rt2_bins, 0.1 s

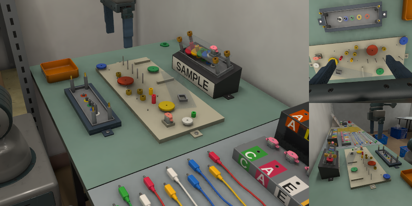R 403 20 1002, 1 0 -100, 2 100 0, 110. Camera 112 -695 1275, 41 74 -53, 88 -48 1

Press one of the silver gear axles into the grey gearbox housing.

0 135 130 120 128 129 128 90
